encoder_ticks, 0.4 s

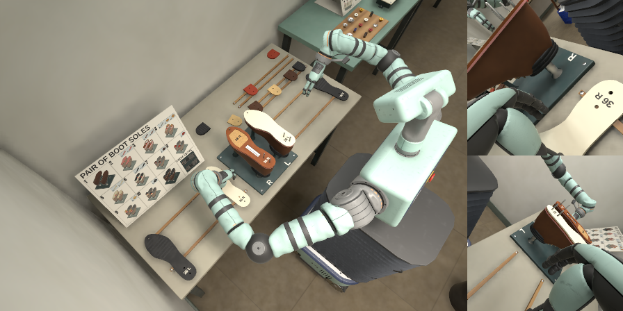R joints 70 60 -31 102 139 -103 -6, 498 -159 196, -1 0 -100, -4 100 0, 66, tips 12 0 104, 18 79 106, 3 78 105. L joints 43 70 -23 83 141 -101 -45, 508 363 56, 0 0 -100, -3 100 0, 65, tips 12 0 104, 18 -78 105, 3 -78 105. Torso joints 159. Base. Camera 170 682 1158, 32 -35 -88, -74 -68 -1
2843,2733,1692,3207,3627,874,1984,66,12,0,104,18,79,106,3,78,105,2540,2849,1783,2989,3647,901,1535,65,12,0,104,18,-78,105,3,-78,105,159,0,0,2048

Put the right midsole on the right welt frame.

2843,2734,1693,3207,3628,874,1984,66,13,-1,104,18,78,106,3,78,105,2532,2833,1781,2975,3633,905,1514,65,13,-1,104,18,-77,105,3,-78,105,159,0,0,2048
